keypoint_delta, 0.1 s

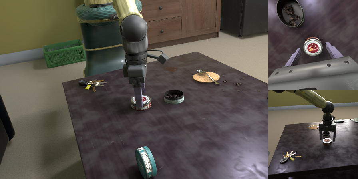R -20 383 730, -1 100 0, -11 -1 -99, 84. Camera 419, -5 44 90, 99 11 0

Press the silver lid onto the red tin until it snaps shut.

R500500500496501460504501540
